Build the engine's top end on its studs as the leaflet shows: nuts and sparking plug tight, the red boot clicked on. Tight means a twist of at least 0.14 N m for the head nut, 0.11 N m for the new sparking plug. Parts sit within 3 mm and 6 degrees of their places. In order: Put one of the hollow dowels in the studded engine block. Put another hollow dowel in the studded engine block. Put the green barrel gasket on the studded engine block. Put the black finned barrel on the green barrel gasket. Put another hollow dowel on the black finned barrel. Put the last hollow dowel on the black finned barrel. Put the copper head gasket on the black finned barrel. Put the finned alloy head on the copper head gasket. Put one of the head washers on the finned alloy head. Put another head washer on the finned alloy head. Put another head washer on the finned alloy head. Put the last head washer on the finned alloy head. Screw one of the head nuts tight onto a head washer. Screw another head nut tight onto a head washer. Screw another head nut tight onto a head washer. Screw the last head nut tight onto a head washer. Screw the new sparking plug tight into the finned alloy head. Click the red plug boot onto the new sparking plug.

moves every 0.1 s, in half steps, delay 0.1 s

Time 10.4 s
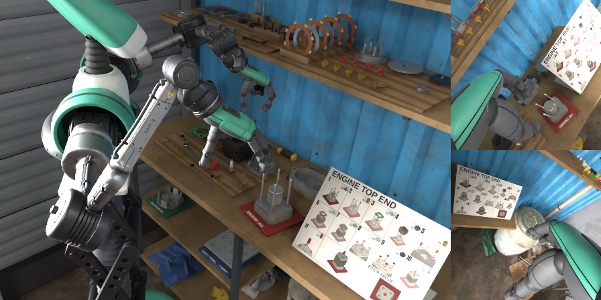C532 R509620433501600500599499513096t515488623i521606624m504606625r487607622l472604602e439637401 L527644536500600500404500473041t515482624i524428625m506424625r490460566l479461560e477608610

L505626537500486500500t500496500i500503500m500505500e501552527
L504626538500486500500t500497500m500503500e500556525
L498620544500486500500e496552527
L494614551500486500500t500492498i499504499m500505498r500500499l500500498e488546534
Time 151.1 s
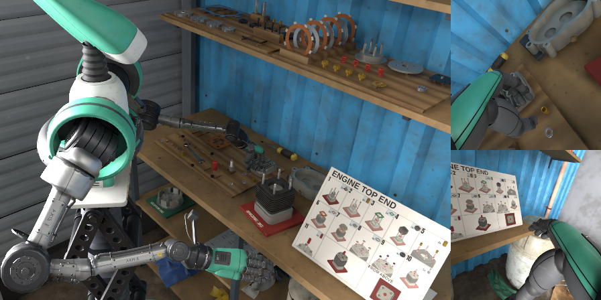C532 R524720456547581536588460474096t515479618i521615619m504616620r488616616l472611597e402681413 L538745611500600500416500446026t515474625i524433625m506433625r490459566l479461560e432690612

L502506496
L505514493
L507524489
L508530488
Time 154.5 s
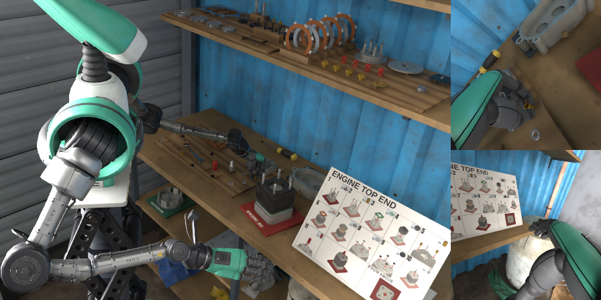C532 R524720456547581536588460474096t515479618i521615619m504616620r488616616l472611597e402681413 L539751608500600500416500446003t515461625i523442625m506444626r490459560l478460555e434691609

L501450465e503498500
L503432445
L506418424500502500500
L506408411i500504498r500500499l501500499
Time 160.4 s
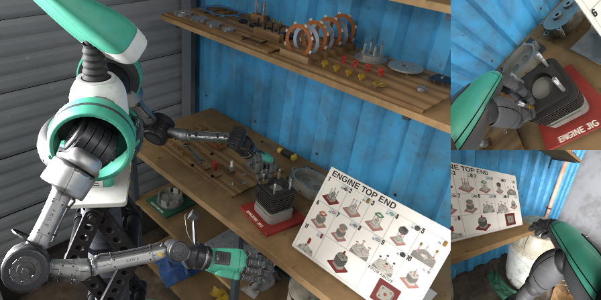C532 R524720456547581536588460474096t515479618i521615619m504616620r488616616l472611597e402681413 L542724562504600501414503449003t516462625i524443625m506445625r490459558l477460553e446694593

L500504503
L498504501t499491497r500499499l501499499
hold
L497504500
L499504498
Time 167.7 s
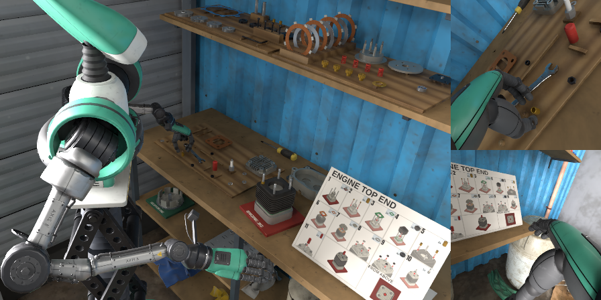C532 R524720456547581536588460474096t515479618i521615619m504616620r488616616l472611597e402681413 L463752653500600500408500461026t515474624i524433625m506433625r490460566l479461559e370677607

L500512500
hold
hold
L500500500
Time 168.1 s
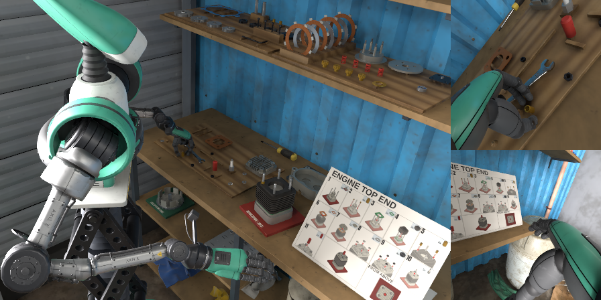C532 R524720456547581536588460474096t515479618i521615619m504616620r488616616l472611597e402681413 L463755653500600500408500461026t515474624i524433625m506433625r490460566l479461559e371678607

Lt500497500i500502500m500502500
Lt500495500i500504500m500505500
Lt500495500i500504500
Lt500496500i500504500m500505500
Lt500496500i500504500m500505500
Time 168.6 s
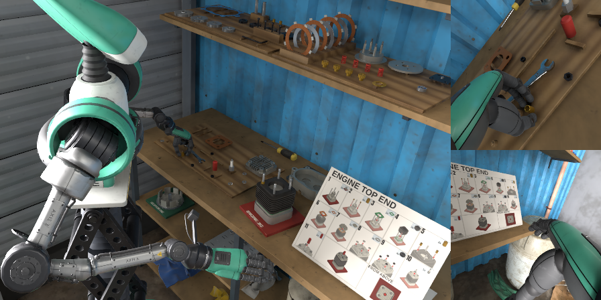C532 R524720456547581536588460474096t515479618i521615619m504616620r488616616l472611597e402681413 L463755653500600500408500461017t515469624i524437625m506437625r490460566l479461559e371678607

Lt500496500i500504500m500505500
Lt500496500i500505500m500505500
Lt500496500i500505500m500505500
Lt499496500i500505500m500505500
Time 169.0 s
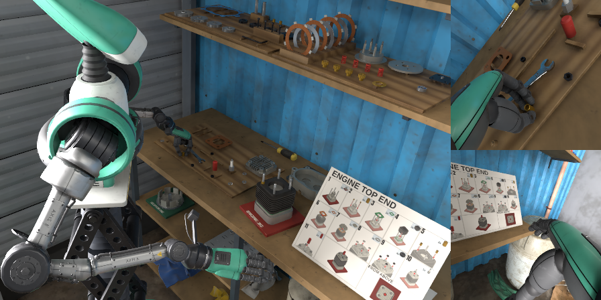C532 R524720456547581536588460474096t515479618i521615619m504616620r488616616l472611597e402681413 L463755653500600500408500461007t516465624i524442625m506443625r490460566l479461559e371678607

Lt499501500i500505500m500500499
Lt500498499i499503500m500501499
Lt501493498i499501499m500503499r500500499
Lt501491498i499501499m500504499r500500497l500500497
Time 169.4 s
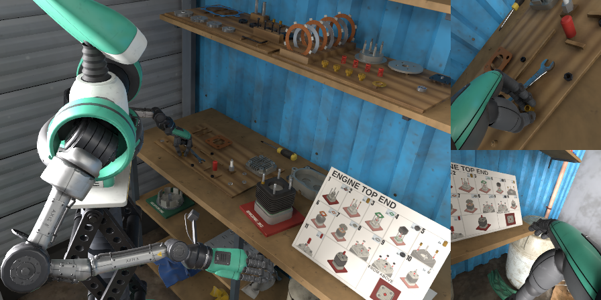C532 R524720456547581536588460474096t515479618i521615619m504616620r488616616l472611597e402681413 L463755653500600500408500461004t515465625i524446626m506445625r490460566l479461559e371678607

Lt501493498
Lr500500497
Lr500500497l500499498
Lt500495499
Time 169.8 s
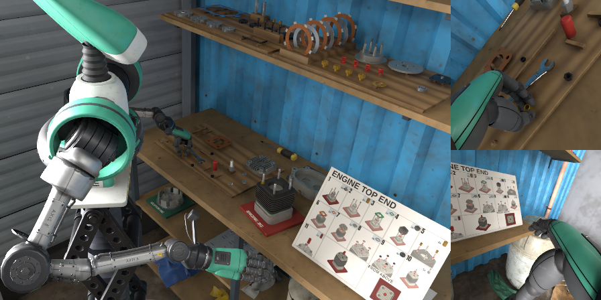C532 R524720456547581536588460474096t515479618i521615619m504616620r488616616l472611597e402681413 L463755653500600500408500461004t515463624i524445626m506445626r491460562l479460556e371678607

L500498500
L500488500r499499499l500500499
L502478499
L503476495
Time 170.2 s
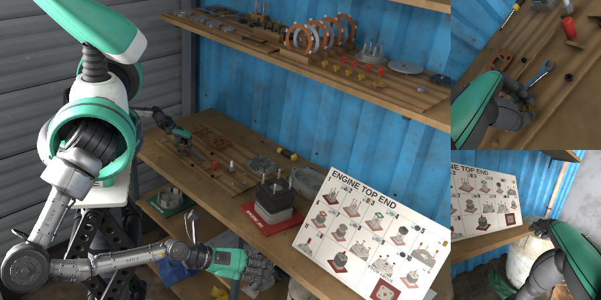C532 R524720456547581536588460474096t515479618i521615619m504616620r488616616l472611597e402681413 L463754653500600500408500461004t515464625i524445626m506445626r490460561l478460555e370678607

L509478489500502500500
L526470478500504500500
L544462462500504500500
L564456443500506500500
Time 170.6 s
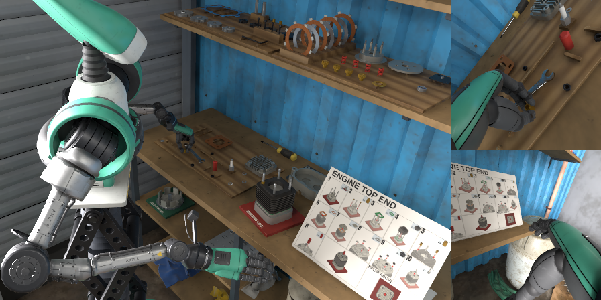C532 R524720456547581536588460474096t515479618i521615619m504616620r488616616l472611597e402681413 L468747648500600500407500463004t515464625i524445626m506445625r490459560l478460554e371678607

L580454427500508500500
L589452419500510500500
L592454417500510500500t500493498i499503499r500499499
L595454417500510500500i499504499r500499498l501499499
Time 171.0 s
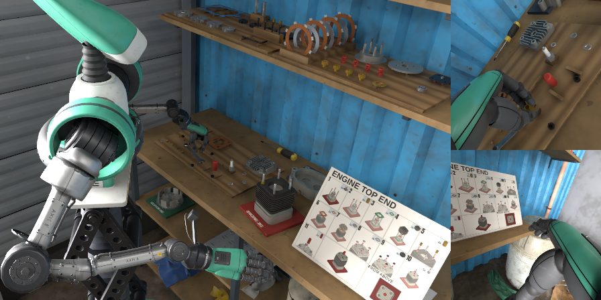C532 R524720456547581536588460474096t515479618i521615619m504616620r488616616l472611597e402681413 L483738634500600500405500468004t515464625i524445626m506445625r490459560l478460554e376682608

L595454417500510500500t501492497l501499498
L592454417500510500500i499504498r500499498
L592454417500510500500m500504498l500500499
L593452415499510498500t500493498
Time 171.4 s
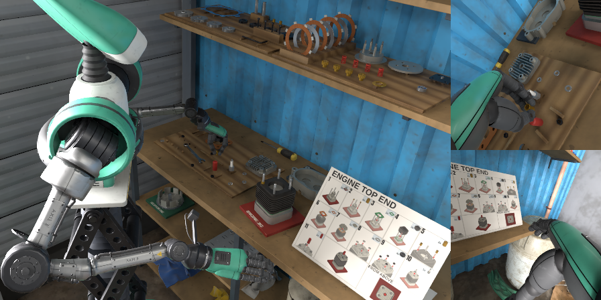C532 R524720456547581536588460474096t515479618i521615619m504616620r488616616l472611597e402681413 L505728614500600501403500476003t516463624i524445625m506445625r490458558l479459552e398690612

L593454415499510498500
L592456417500510500500t500494498i499503499m499503499
L593456415500512500500t500493498
L595458414499510498500
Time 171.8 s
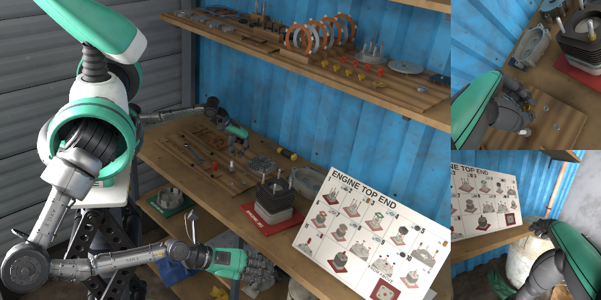C532 R524720456547581536588460474096t515479618i521615619m504616620r488616616l472611597e402681413 L522720598499600501402500483003t515463624i524445625m506445625r490458558l478459552e415693611

L595462414499510498500
L594468413499510498500i500504499
L594470413499510498500
L597472413500510497500
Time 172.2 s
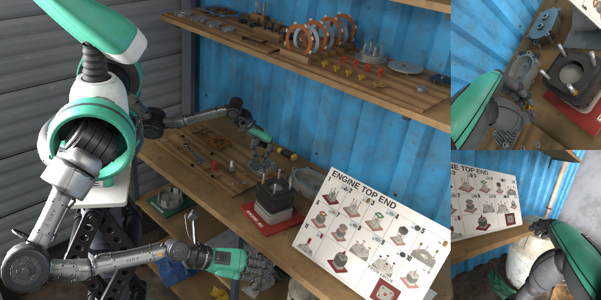C532 R524720456547581536588460474096t515479618i521615619m504616620r488616616l472611597e402681413 L545711577499600500400499491003t515463624i524445625m506445626r490458558l478459552e445692600

L593474415500510497500
L581480426499510498500
L567486440499508498500e561464464
L544494460e541468483
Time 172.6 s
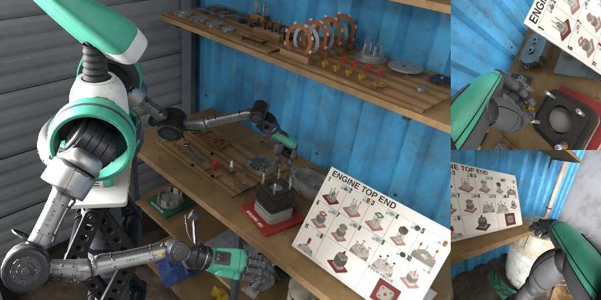C532 R525720456547581536588460474096t515479618i521615619m504616620r488616616l472611597e402681413 L561707563499600501400499498003t515463624i524445625m506445626r490458558l478459552e459687591

L526498478499502498500e522480495
L511502491499502498500e507492499
Lt500495499i499503499
Lr500500501l501500501
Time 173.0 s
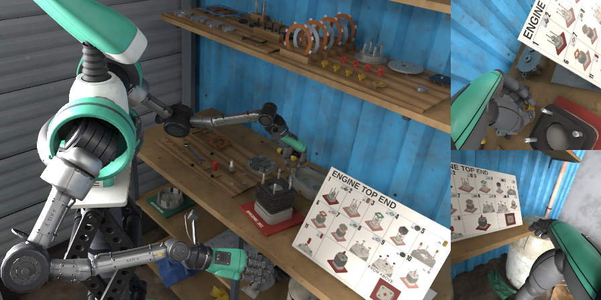C532 R524720456547581536588460474096t515479618i521615619m504616620r488616616l472611597e402681413 L566707558500600501400500499003t515463624i524445625m506445626r490458558l478459552e465682588

hold
Lm500502499
hold
L499504498500500497500
L496514493500500494500
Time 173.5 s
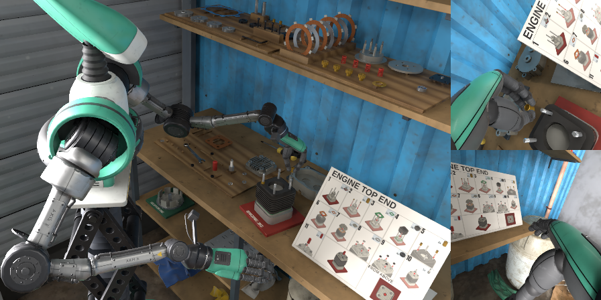C532 R524720456547581536588460474096t515479618i521615619m504616620r488616616l472611597e402681413 L566707558500600500400500499003t515463625i524445625m506445626r490458559l479459553e465682588

L497524490499500493500
L497526490499500493500
L498520494499500496500
hold
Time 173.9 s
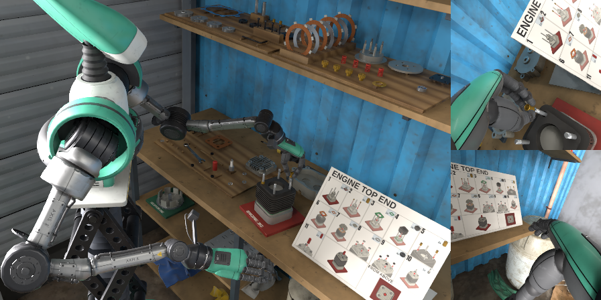C532 R524720456547581536588460474096t515479618i521615619m504616620r488616616l472611597e402681413 L565711556505600500400505499003t515463625i524445625m506445626r490458559l479459553e462685588

hold
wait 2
L500500497
L500502497
L500506500
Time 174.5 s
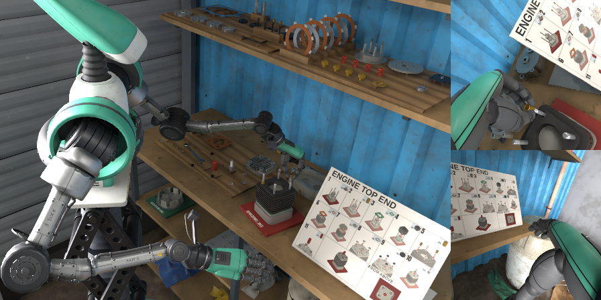C532 R524720456547581536588460474096t515479618i521615619m504616620r488616616l472611597e402681413 L565712556505600500400505499003t515463625i524445625m506445626r490458559l479459553e462685588

L501510502
L501510502
L500506500
hold
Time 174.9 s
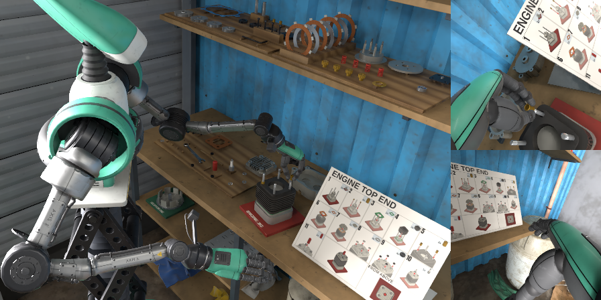C532 R524720456547581536588460474096t515479618i521615619m504616620r488616616l472611597e402681413 L566714556505600500400505499003t515463625i524445625m506445626r490458559l479459553e462685588

hold
L500500500
hold
L500504500
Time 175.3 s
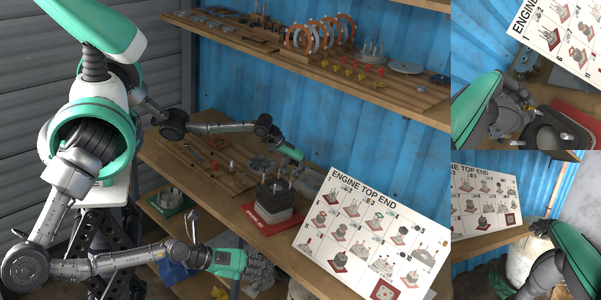C532 R524720456547581536588460474096t515479618i521615619m504616620r488616616l472611597e402681413 L565714556505600500400505499003t515463625i524445625m506445626r490458559l479459553e461686588

L500510500
L500522500
L500532500
L500532500
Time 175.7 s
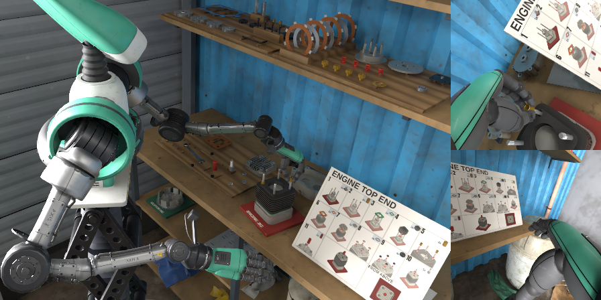C532 R524720456547581536588460474096t515479618i521615619m504616620r488616616l472611597e402681413 L566717556505600500400505499003t515463625i524445625m506445625r490458559l479459553e461686587

L500526500
L498516501
L500506500
hold
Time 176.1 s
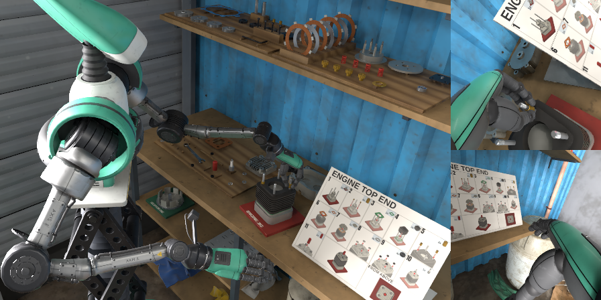C532 R524720456547581536588460474096t515479618i521615619m504616620r488616616l472611597e402681413 L565722556505600500400505499003t515463625i524445625m506445625r490458559l479459553e460687587

hold
hold
L500502500
L500506500
L500508500
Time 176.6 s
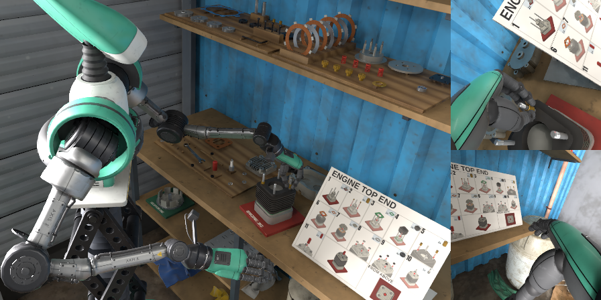C532 R524720456547581536588460474096t515479618i521615619m504616620r488616616l472611597e402681413 L566723556505600500400505499003t515463625i524445625m506445625r490458559l479459553e460687587

L500508500
L500500500l501501501
Lt501494498
Li499504498l501500500
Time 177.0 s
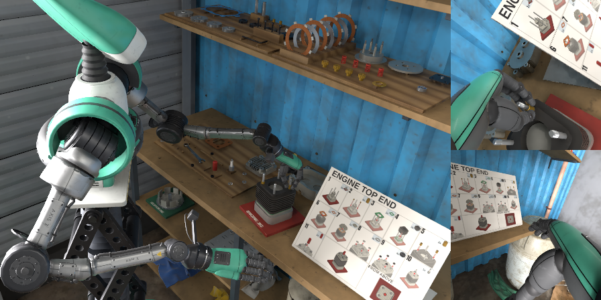C532 R524720456547581536588460474096t515479618i521615619m504616620r488616616l472611597e402681413 L565723556505600500400505499003t515463625i524445625m506445626r490458559l478460554e460687587

hold
Li499503499
hold
hold
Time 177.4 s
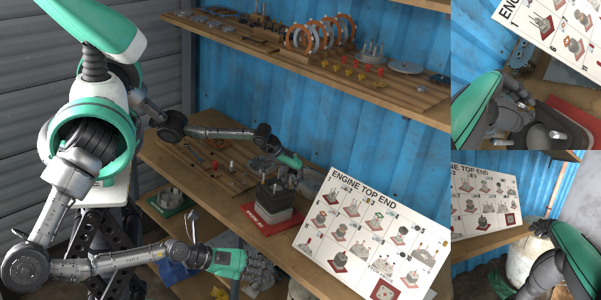C532 R524720456547581536588460474096t515479618i521615619m504616620r488616616l472611597e402681413 L566723556505600500400505499003t515463624i524445625m506445625r490458559l477459554e460687587

L501500502t500495499
Le503494510
L500502503r500500501
hold
